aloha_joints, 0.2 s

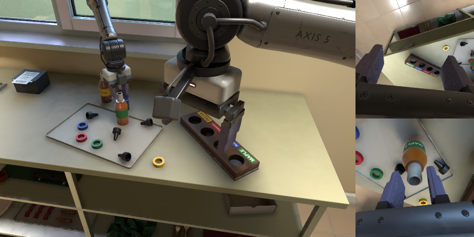R joints -1 60 -66 111 25 -55 -12, 175 -324 155, 0 0 -100, -97 26 1, 39. L joints 54 46 -62 109 67 -98 55, 483 234 457, 0 0 -100, 0 -100 0, 94. Torso joints 692. Base. Camera 764 403 718, -64 -47 -60, -61 79 2
[0.939, 0.801, -1.078, 1.905, 1.170, -1.714, 0.967, 1.00, -0.015, 1.042, -1.151, 1.930, 0.431, -0.968, -0.211, 0.41, 0.692, 0.000, 0.000, 0.000]

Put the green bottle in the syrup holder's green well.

[0.939, 0.800, -1.078, 1.904, 1.171, -1.714, 0.967, 1.00, -0.016, 1.012, -1.155, 1.874, 0.419, -0.942, -0.222, 0.20, 0.692, 0.000, 0.000, 0.000]
